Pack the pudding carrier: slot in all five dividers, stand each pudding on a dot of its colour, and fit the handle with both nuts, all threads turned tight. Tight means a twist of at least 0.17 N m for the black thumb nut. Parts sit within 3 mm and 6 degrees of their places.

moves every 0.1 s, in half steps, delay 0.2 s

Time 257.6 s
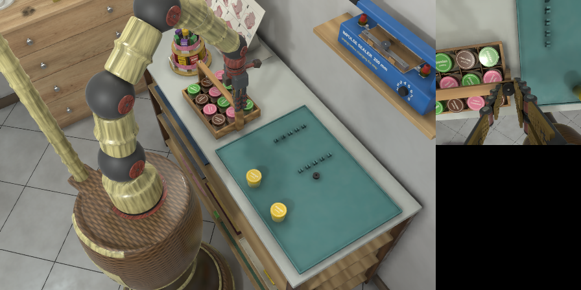C555 R495803513500600500527500404022e454653459

R499498499501616501500
R499498499500616500500
R499498499501616501500
R499498499501616501500
R499498499501616501500
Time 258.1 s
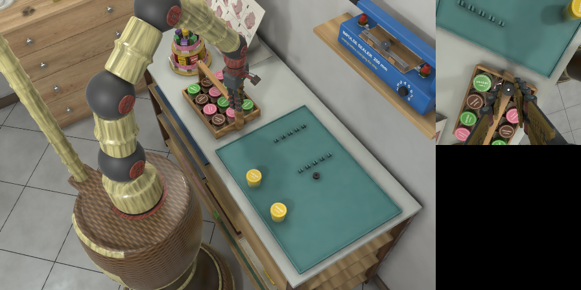C555 R495803513500600500430500428022e454653459

R499498499500616500500
R499498499501614501500
R499498499503614500500
R499498499503616500500
R499498499501616501500
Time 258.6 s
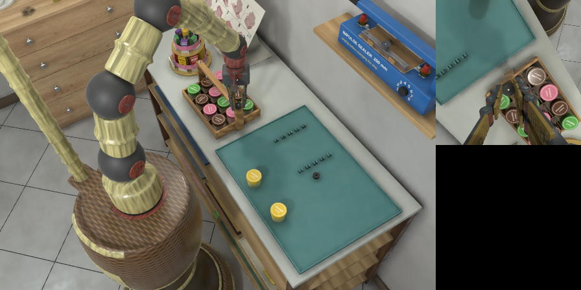C555 R495803513500600500401500514022e454653459

R499498499501616501500
R499498499501616501500
R499498499501616501500
R499498499501616501500
R499498499501616501500
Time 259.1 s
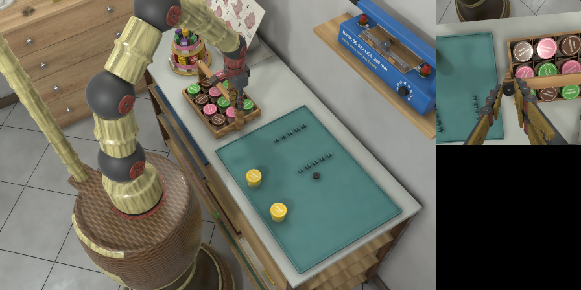C555 R495803513500600500462501593022e454653459

R500498500501616501500
R500498500503616500500
R500498500501616499500
R500498500500614500500
R500498500501614501500
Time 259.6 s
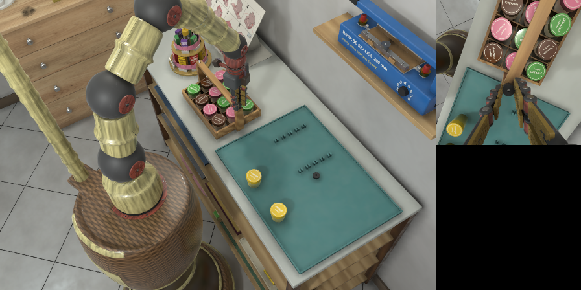C555 R495803513500600499561501579022e454653459

R499498499503616500500
R499498499501616499500
R500498497500608500510
R500498497501570501509
hold
